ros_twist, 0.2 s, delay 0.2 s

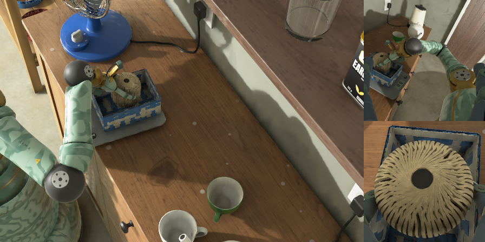R 406 -213 910, 67 4 -74, 7 -100 0, 65, tips 0 -38 97, 0 37 97. L 235 53 1193, 18 -97 -15, -94 -21 26, 83, tips 0 50 96, 0 -49 97. Camera 70 -1028 2046, 30 48 -83, 87 -50 2

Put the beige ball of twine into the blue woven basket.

right_twist: {linear: {x: -0.002, y: 0.001, z: -0.044}, angular: {x: 0.00, y: 0.00, z: 0.00}}
right_gripper: {position: 0.050}
right_thumb: {thumb_x: 0.000, thumb_y: 0.000, thumb_z: 0.000}
right_index: {index_x: 0.000, index_y: 0.000, index_z: 0.000}
left_twist: {linear: {x: 0.000, y: 0.000, z: 0.000}, angular: {x: 0.00, y: 0.00, z: 0.00}}
left_gripper: {position: 0.083}
left_thumb: {thumb_x: 0.000, thumb_y: 0.000, thumb_z: 0.000}
left_index: {index_x: 0.000, index_y: 0.000, index_z: 0.000}
